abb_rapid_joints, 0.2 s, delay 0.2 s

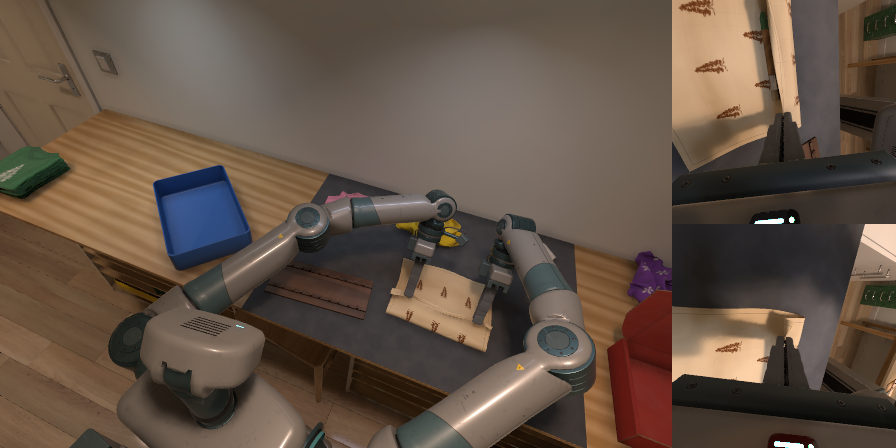R joints 115 34 -124 69 -54 108 -70, 603 -352 954, -49 -7 -87, -86 -12 50, 2. L joints 100 -14 -94 39 128 -107 -24, 579 -163 955, -49 -7 -87, -86 -13 50, 3. Torso joints 572. Base. Camera -1 -242 1820, 59 33 -74, 52 -85 3
T_ROB_R: MoveAbsJ [114.9,33.9,-124.1,69.5,-54.2,108.3,-70.3], vmax, fine, tool0;
T_ROB_R: g_MoveTo 2.5;
T_ROB_L: MoveAbsJ [100.2,-13.8,-94.4,39.1,128.3,-106.8,-24.0], vmax, fine, tool0;
T_ROB_L: g_MoveTo 2.6;
Set_torso [571.6];
Set_base [0.0,0.0,0.0];

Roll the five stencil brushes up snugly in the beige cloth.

T_ROB_R: MoveAbsJ [114.3,33.2,-123.9,67.7,-54.3,108.8,-71.2], vmax, fine, tool0;
T_ROB_R: g_MoveTo 4.0;
T_ROB_L: MoveAbsJ [100.1,-15.0,-94.5,35.8,127.7,-108.1,-25.8], vmax, fine, tool0;
T_ROB_L: g_MoveTo 5.8;
